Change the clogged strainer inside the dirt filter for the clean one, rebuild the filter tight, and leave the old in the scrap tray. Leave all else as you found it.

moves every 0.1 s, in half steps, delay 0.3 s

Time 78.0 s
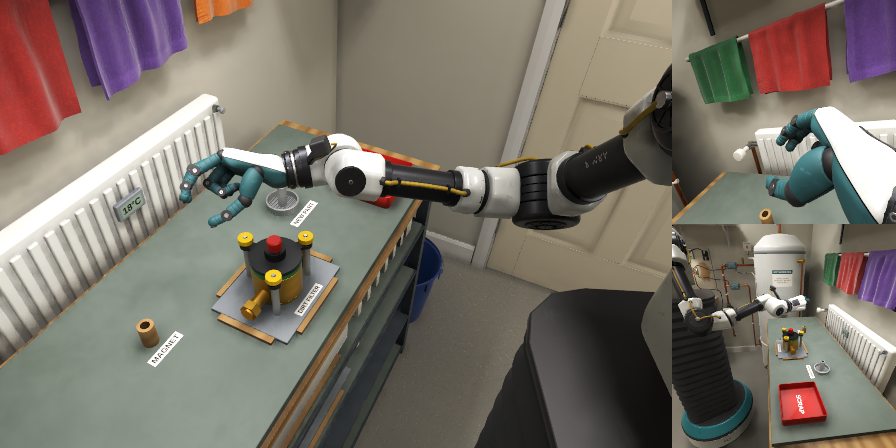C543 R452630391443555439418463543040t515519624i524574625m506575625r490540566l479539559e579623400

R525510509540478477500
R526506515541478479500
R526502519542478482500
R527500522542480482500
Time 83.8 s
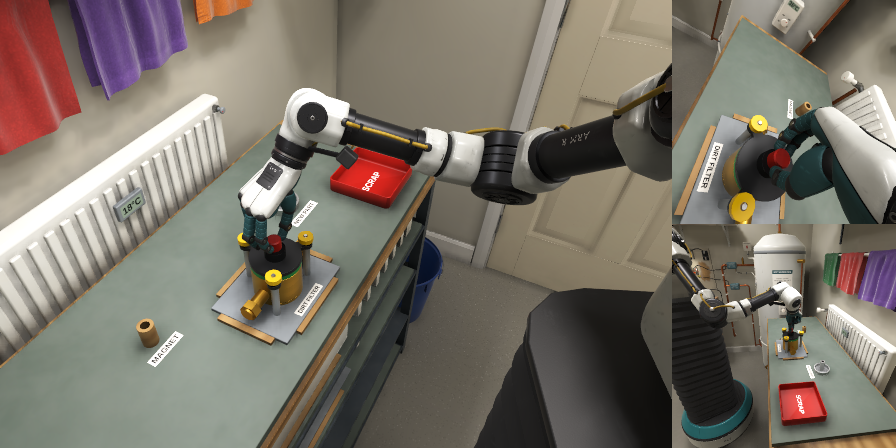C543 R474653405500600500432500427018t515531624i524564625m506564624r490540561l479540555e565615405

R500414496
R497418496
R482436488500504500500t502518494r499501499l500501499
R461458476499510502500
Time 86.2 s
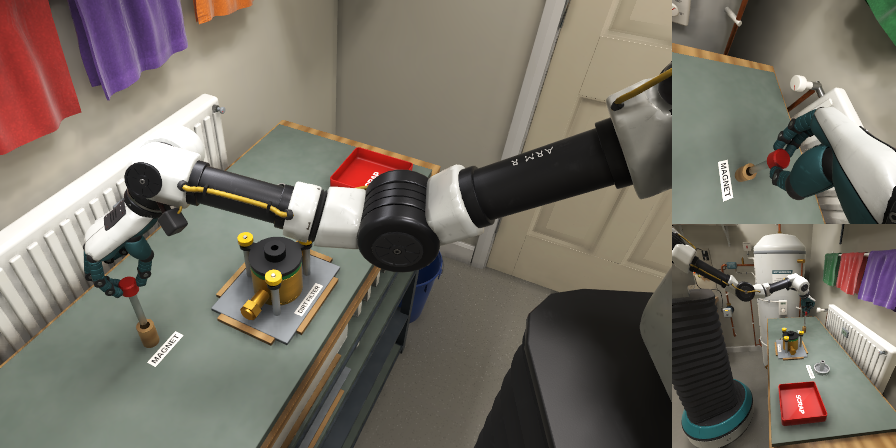C543 R423650375499600500407500462018t516531624i524564625m506564624r490543556l478542551e521606362

hold
hold
hold
R504500497
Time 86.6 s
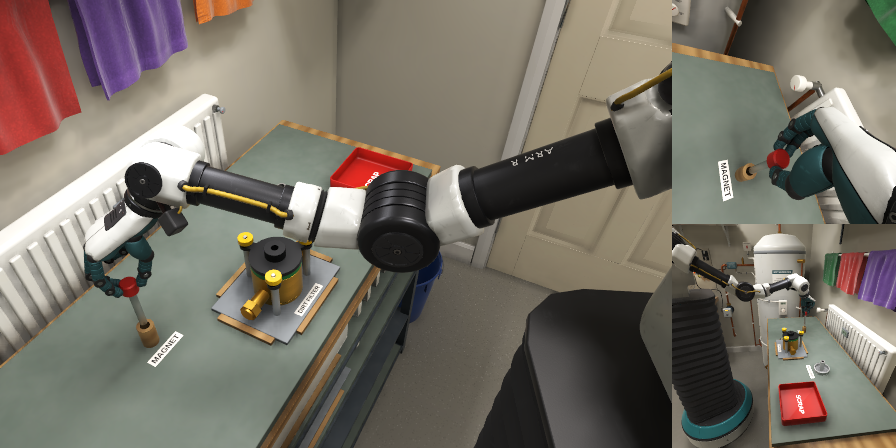C543 R423650375500600500407500462018t516531624i524564625m506564624r490543556l478542551e521606363

R504504497499500502500
R504504497
hold
R501498498
hold
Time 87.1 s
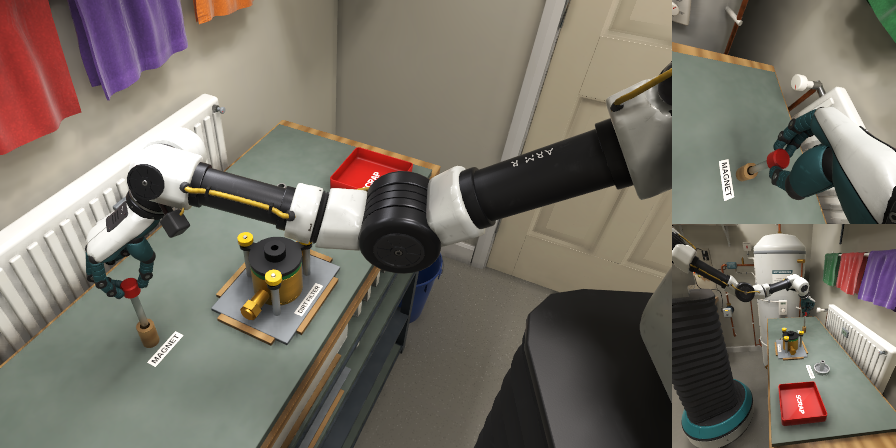C543 R423651375499600499407499462018t516531624i524564625m506564624r490543556l478542551e521607363

R502498497
R504498497
R504502497
R503502499
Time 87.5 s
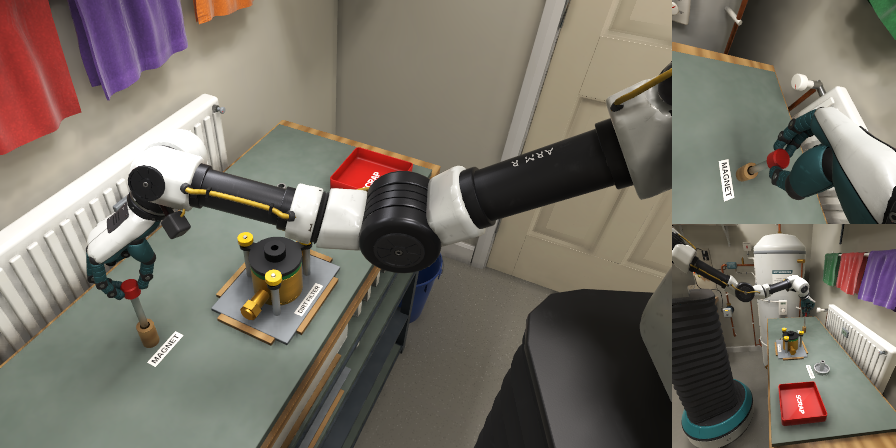C543 R423652375499600499407499462018t516531624i524564625m506564624r490543556l478542551e521606363

R501502498
hold
hold
R504494497
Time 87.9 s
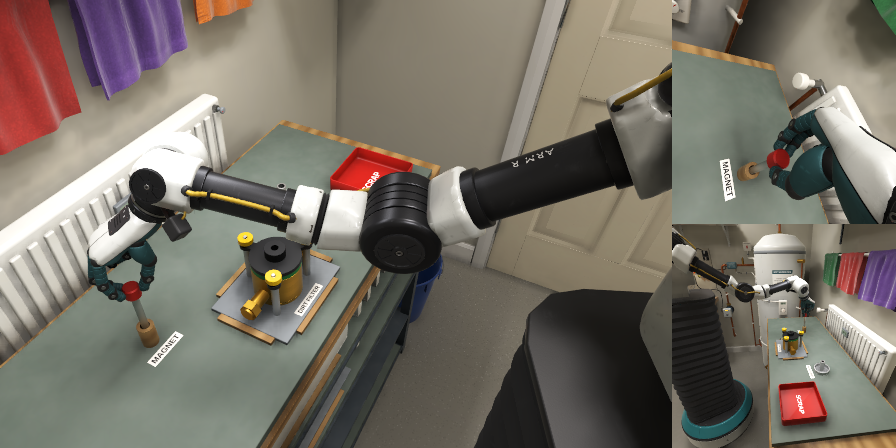C543 R423653375499600499407499462018t516531624i524564625m506564624r490543556l478542551e521606363

hold
R504496497
R503500499
R501508498
R502518497
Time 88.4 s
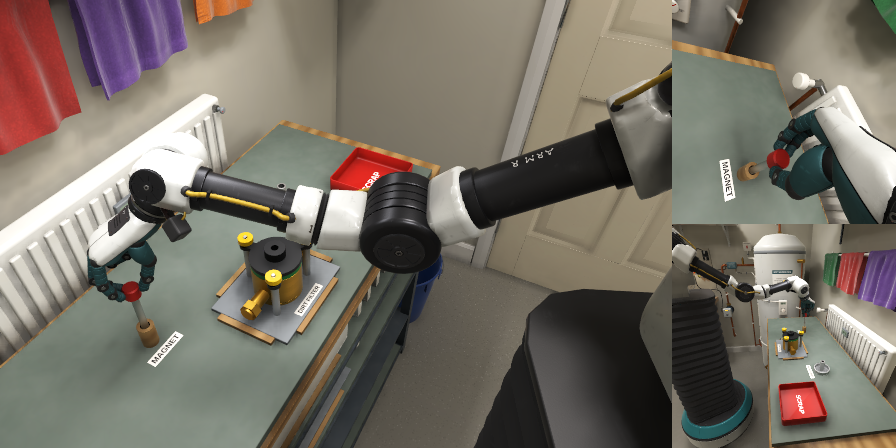C543 R423653375499600499407499462018t516531624i524564625m506564624r490543556l478542551e521607363

R502530497
R504534497
R504530497
R504520497
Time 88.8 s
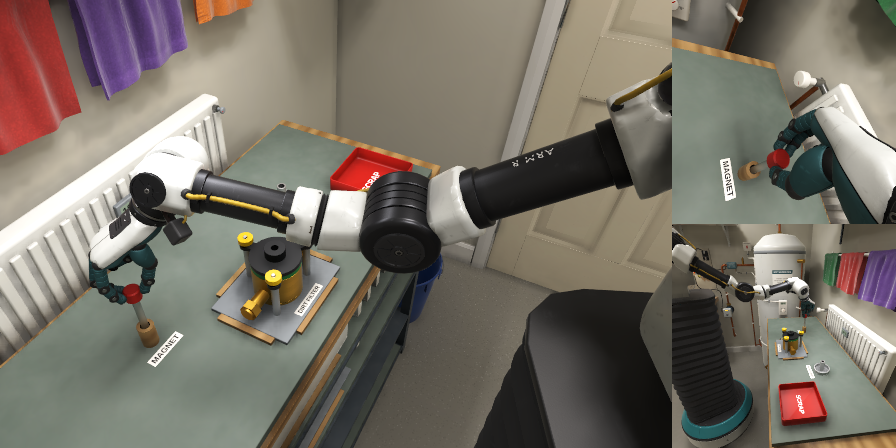C543 R423656375499600499407499462018t516531624i524564625m506564624r490543556l478542551e521606362

R502512497
hold
R502498497
hold
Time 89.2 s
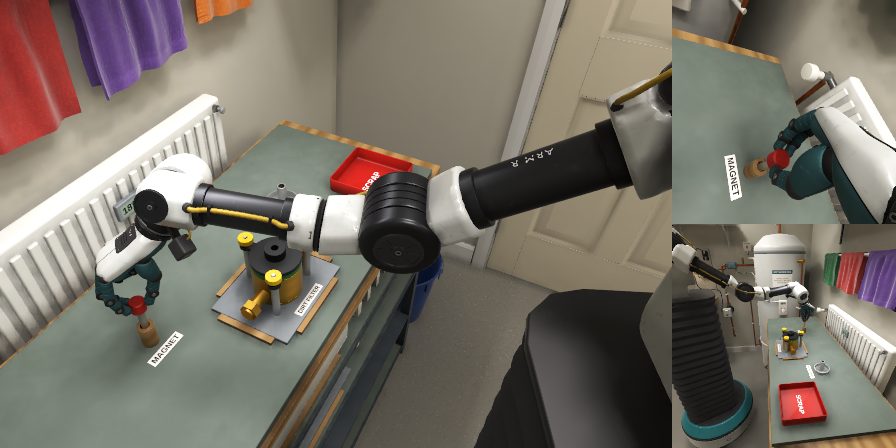C543 R423663375499600500407499462018t516531624i524564625m506564624r490543556l478542551e521606362

hold
Rt501509498i499495499m500496499
Rt500499500i500499500m500499500
R503490499t500498500i500502500m500502500
R503482499t500496500i500504500m500504500
R503470499t500494500i500507500m500507500r500499502l500499501
R505464498500502500500t500493500m500506500r500500504l501498505
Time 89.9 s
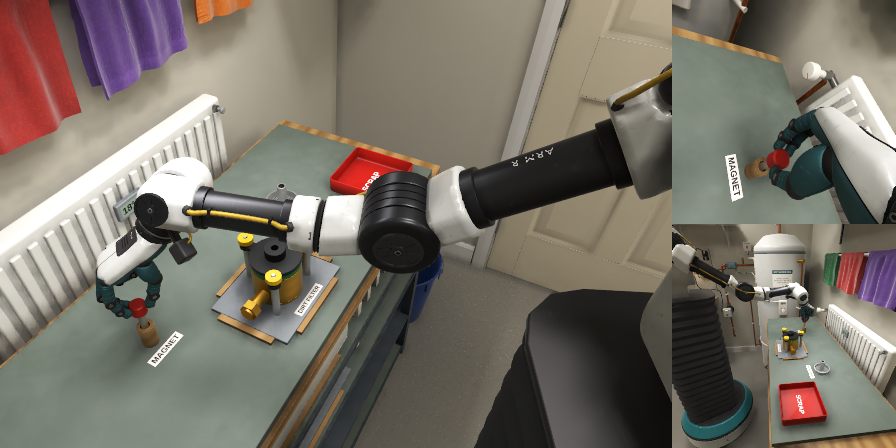C543 R423663375499600499407499462020t516529624i524565625m506564625r490543556l478542551e521606362

R521466503500516500500r500499504l500499504
R542472507500536500500i499501500r500497504l501498504
R567480512501558498500r500497504l501499504
R584484517501576498500r500499505l501499504
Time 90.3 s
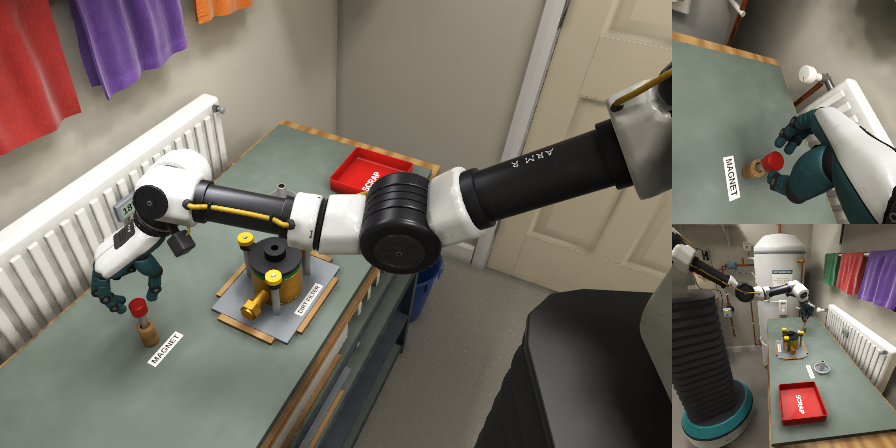C543 R424657375499600500406499466035t515522624i524572625m506572625r490543560l478540554e523609362

R598488522498588499500
R605492526500596500500r500500502
R607496525501600498500r500500501
R609498526501602498500
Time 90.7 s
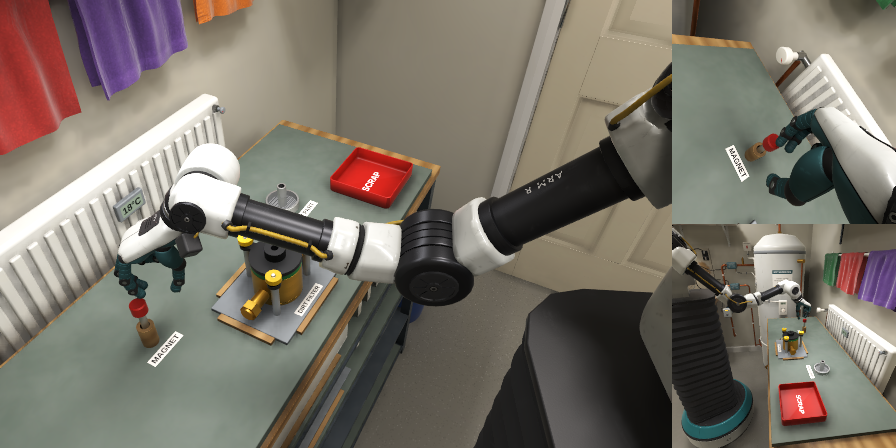C543 R440654379499600500401499512036t515521624i523572625m506572625r490540565l479539559e539625358

R607500525501600498500
R607502525501600498500
R593502522501586498500
R571500516501566498500
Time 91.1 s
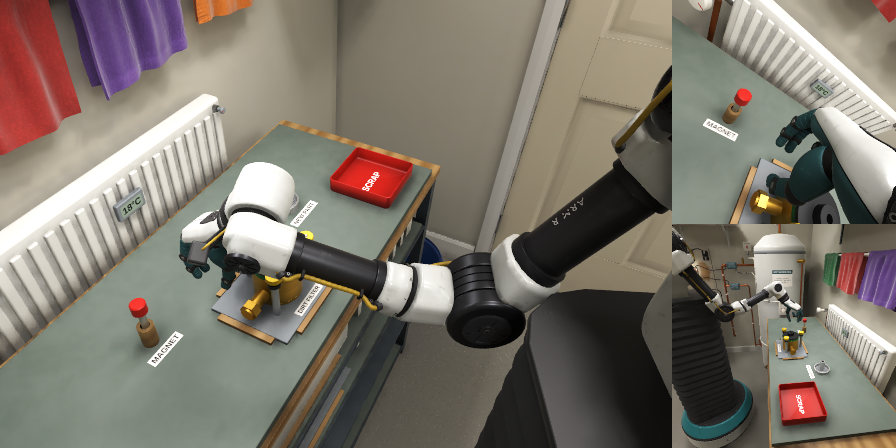C543 R458654384499600500425499566036t515521624i523572625m506572625r490540566l479539559e552633351

R541500509500538496500
R519500503500518496500
hold
hold
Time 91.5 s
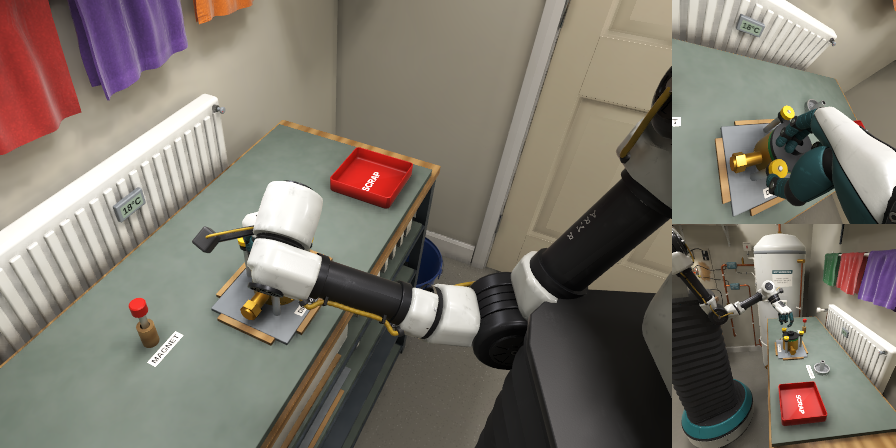C543 R474655388499600500469499595036t515521624i523572625m506572625r490540566l479539559e556635348

hold
hold
hold
R499498497
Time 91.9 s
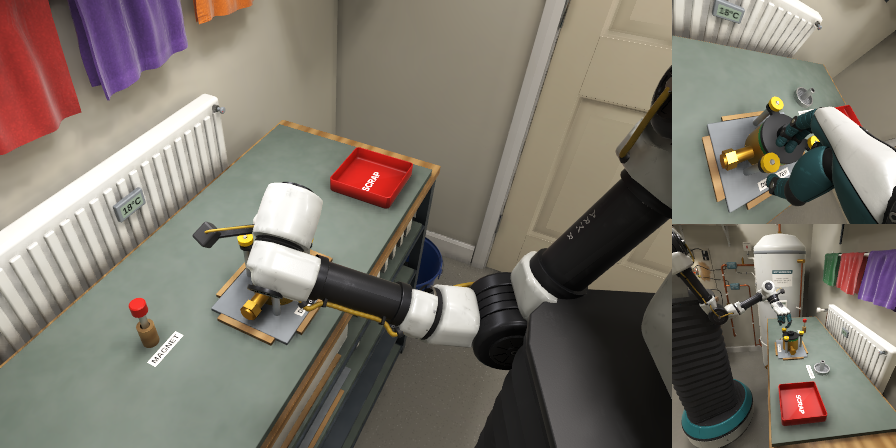C543 R476655389500600500473500596036t515521624i523572625m506572625r490540566l479539559e556635348

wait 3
R501504498
R501514498
R501522498
R501522498
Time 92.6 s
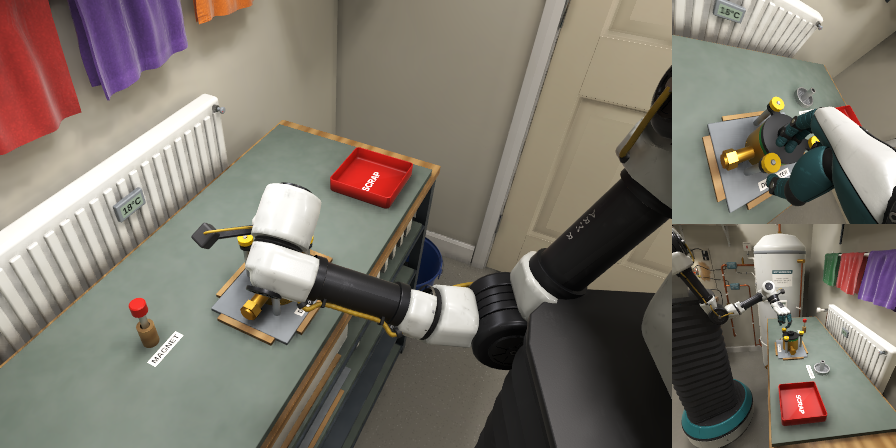C543 R475655389500600500473500596036t515521624i523572625m506572625r490540566l479539559e556634348

R501518498
R501510498
hold
Rm500501501
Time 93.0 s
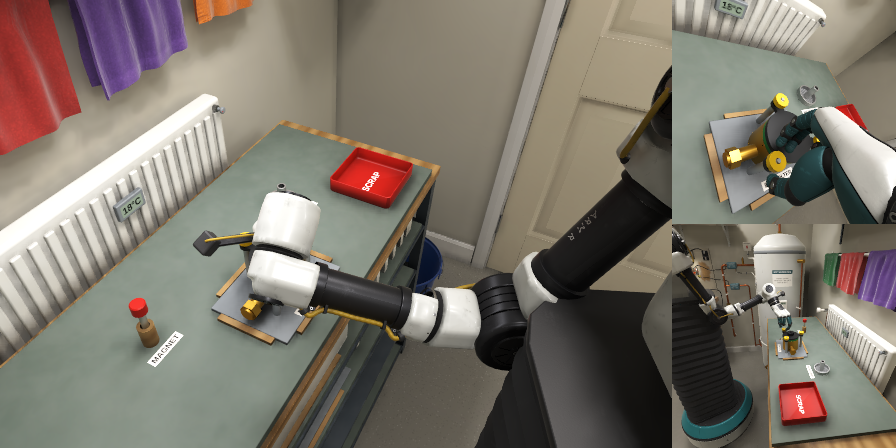C543 R475660389501600500473500596036t515521624i523572625m506572625r490540566l479539559e557635348

R503498499499500502500
Rm500502501
R500498500
Rt500509500i500495500m500495500
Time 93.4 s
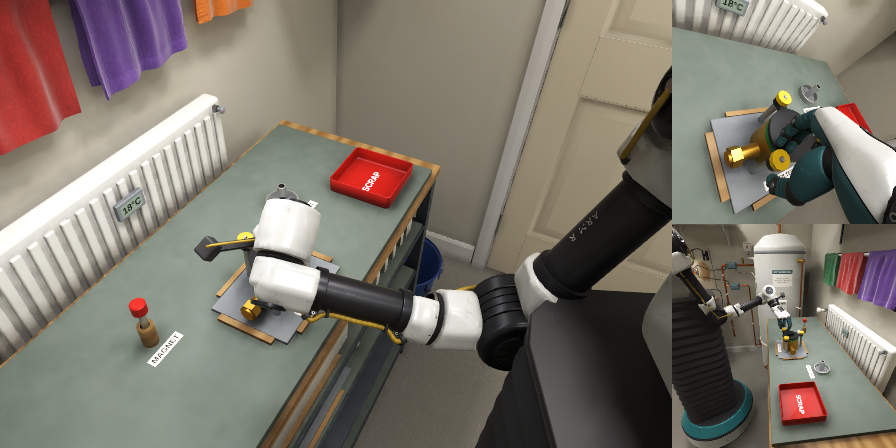C543 R475661389500600500473500596036t515521624i523572625m506571625r490540566l479539559e557635348

R500498500500498500500
Rt499503500i500495500m500495500
R503496499500498500500t499498500i500495500m500495500
R503496499500496500500t499500500i501500500m500499500
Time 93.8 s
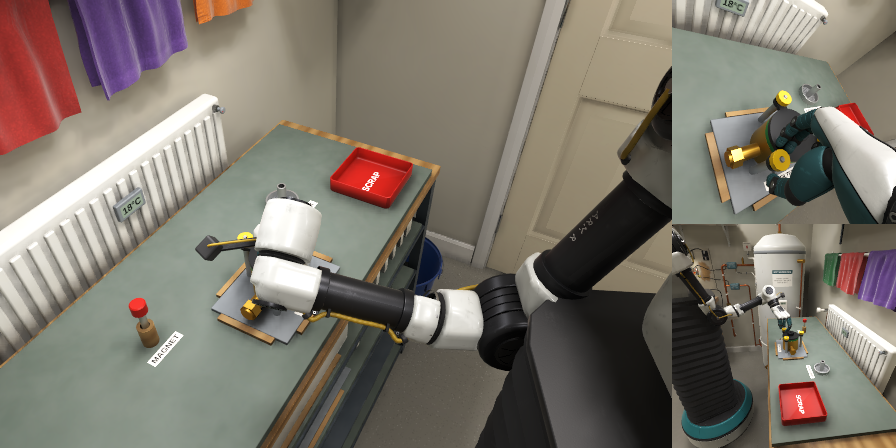C543 R475661389500600500473500596029t516525624i523570625m506569625r490540566l479539559e558635348

R501496498500490500500t501509498i500497499m500497498r500500499
R501496498500468500500t501517496i499494498m499494497r500500497l500500498
R501496498500434500500t501511497i499496499m500496498l501500497
R503496499500408500500t501511497m500496498r500500497
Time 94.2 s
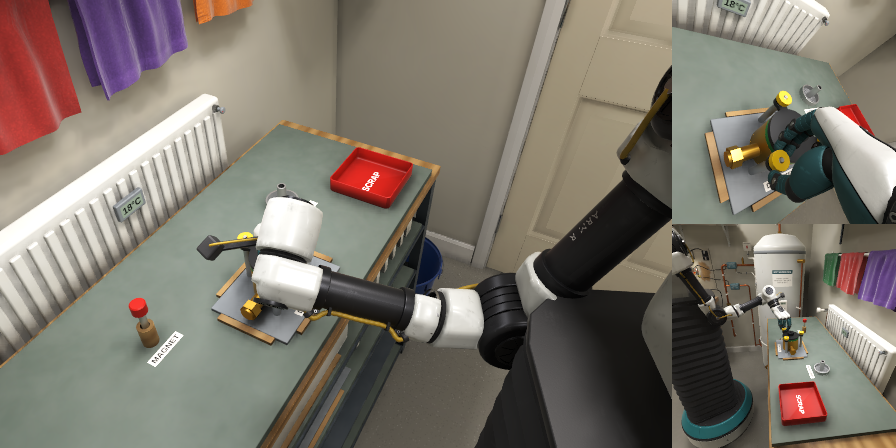C543 R475661389500600500470500595024t515526624i524566625m507565625r490540566l479539559e558636349

R502496501502396501500t500513497i499496499m500495499r500500497l501501497
R500496500501394503500t500515496i499494498m500494498r500500497
R501496498499394502500t499517495i499493498m500493498r500500497l500500498
R499496497500394500500t500519494i499492498m500493497r500500497l500500498
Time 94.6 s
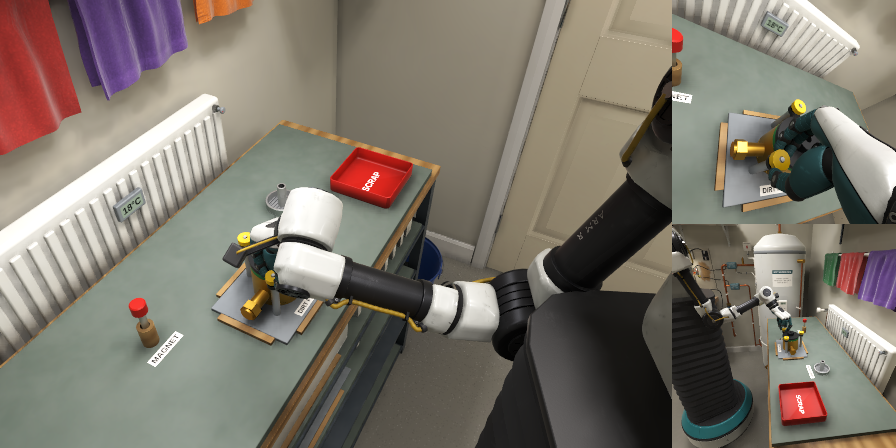C543 R475661389501600500424500565020t516529624i523565625m506564624r490540562l479539556e568638358

R499498497500394500500t499518494l500500498
R499496497499416502500t499519494i499490497m499491497r500501498l500501498
R501496498497454501500
hold
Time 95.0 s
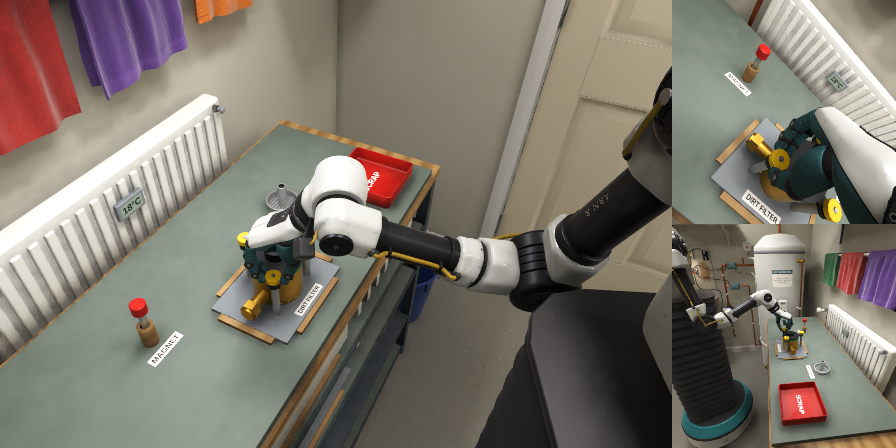C543 R476661389500600501400500508019t516530624i523565625m506563625r491540559l479539553e575634379

Rr499501499l500501499
Rt499513497i499493499m501494498
Rt499510498i500495499m501496499
Rt500504499i500498499m500498499r501500500
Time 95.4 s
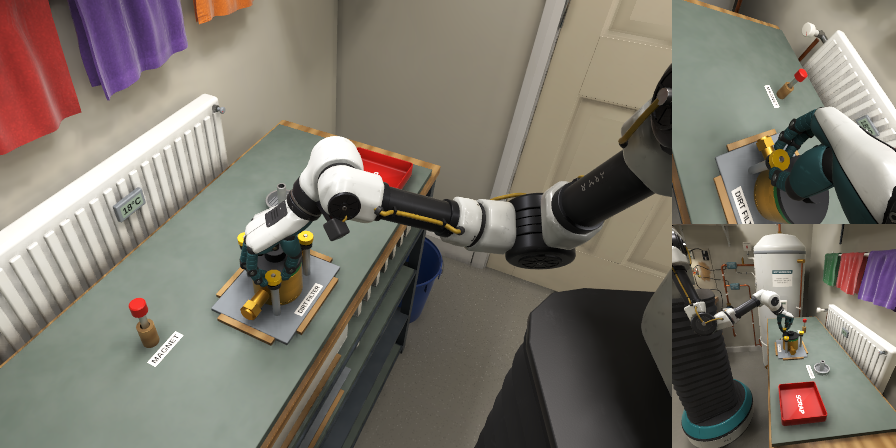C543 R475661389500600500402500479019t515530624i523564625m505563625r490541557l479540552e576631386

R496498500500498500500t500499500i500501500m499501500r501499501l500499501
R479498509t500497500i500503500m499503500
R458498518t500496500i500505500m499505500
R446498511t500496499i500505500m500507500r499500503l500500502
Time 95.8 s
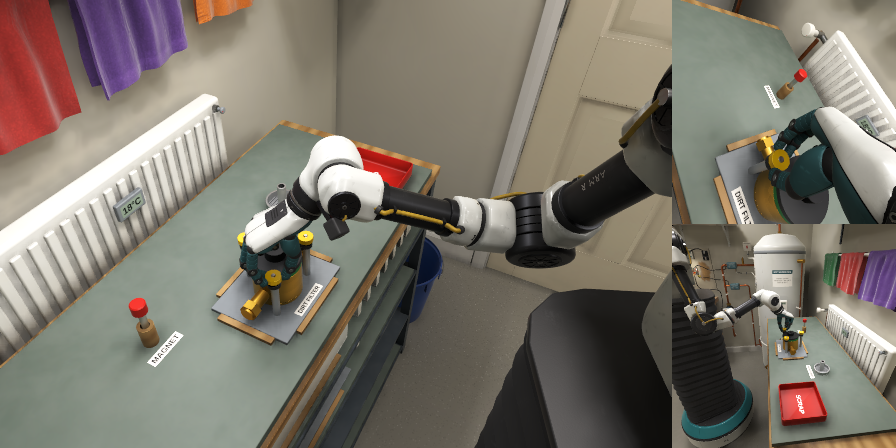C543 R475661389500600500402500479021t515528624i524565625m506564625r490541557l478541551e575631386

R446496495i500504500m501505500r499499504l501499505
R459496471
R478496453t502505499r500500505
R505496450l500500502
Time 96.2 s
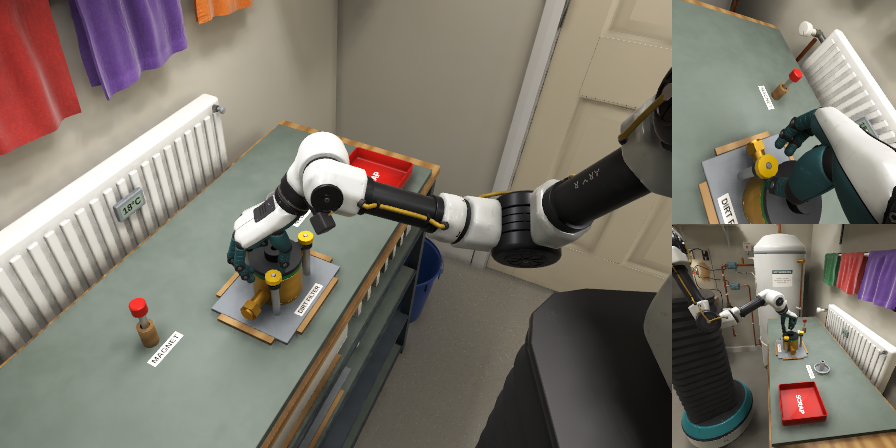C543 R468661392500600500402500478037t514518625i524570625m505570625r490540559l478540553e566630383

R530498457t505502501r500501503l500500502
R547498481t505499501
R549498507t503497501r500500501l500500502
R534496530t500498501
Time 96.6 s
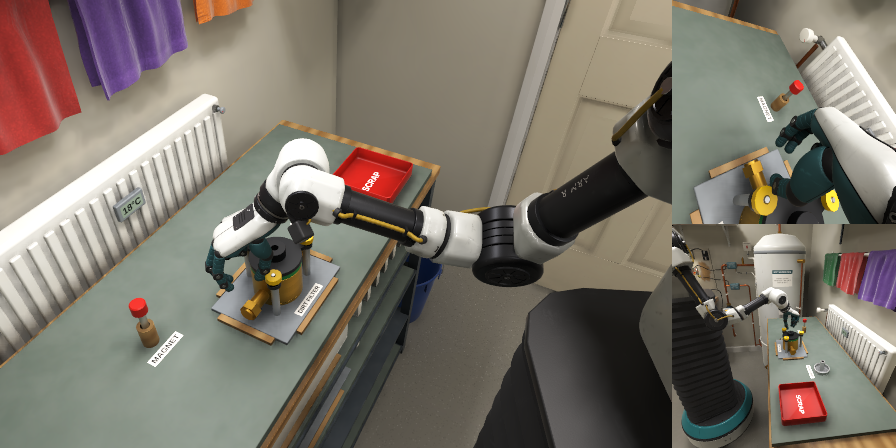C543 R465661385500600500402500478032t514524623i524572625m506571625r490540564l479539558e565633376

R513498542t497497501
R488498542
R468498533t492500500
R453496511t492503499
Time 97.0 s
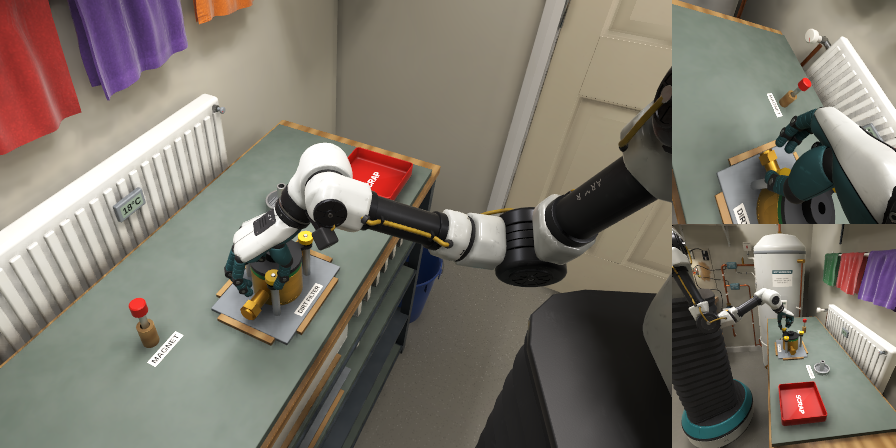C543 R473661388500600500402500478035t521521625i524572625m506571625r490540566l478539560e572632383

R450496486t495506499
R466496463t499505499
R488494452t502505499
R518496455t503503500
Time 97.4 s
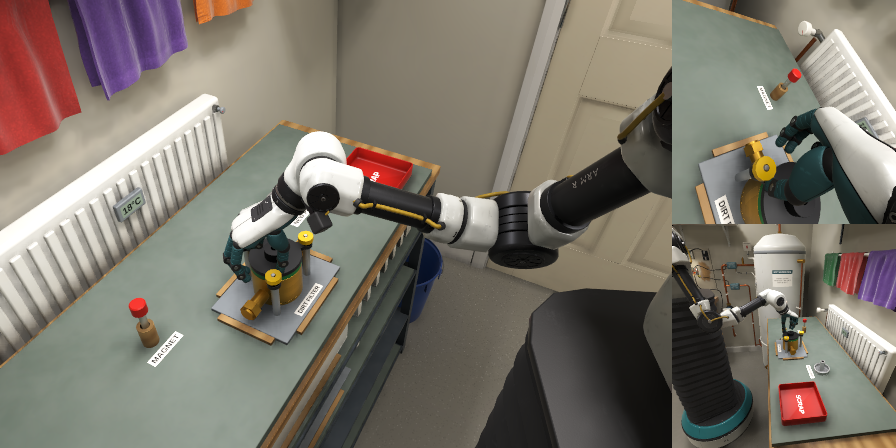C543 R466661391500600500402500478037t511519624i524572625m506571625r490540566l478539560e565630383

R538496468t504501500
R548498492t503498501
R543498517t502496501
R528500536t500493501
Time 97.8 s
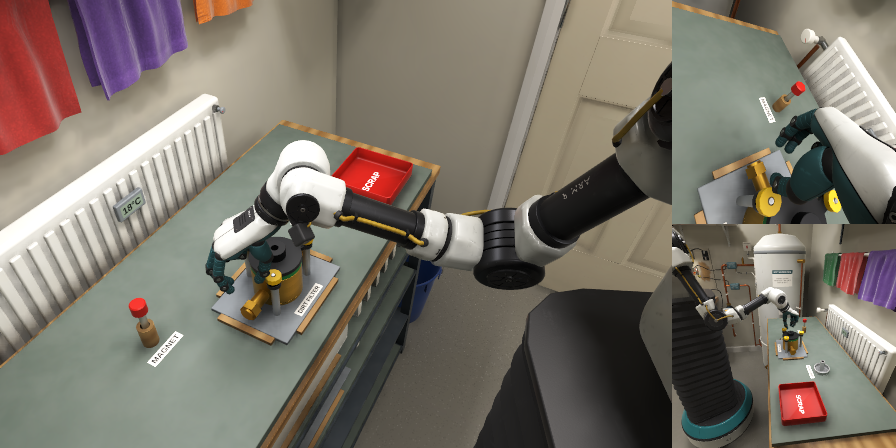C543 R467661383500600500402500478030t514527623i524572625m506571625r490540566l478539560e566633376

R506498547t497491501
R481498542t494493501
R460496531t491498500
R452496501t493503499
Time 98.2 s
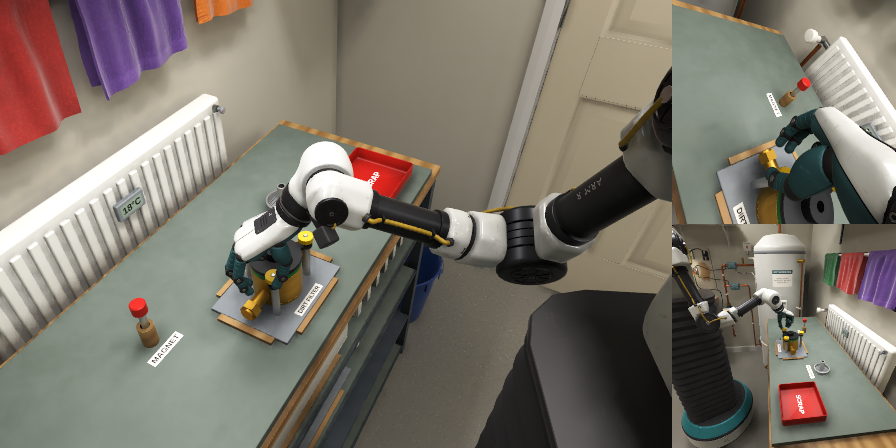C543 R473661388500600500402500479036t522521625i524572625m506571625r490540566l478539560e572631384

R456496476t496505499
R476496457t499505499
R499494452t502504500
R525496459t506503500
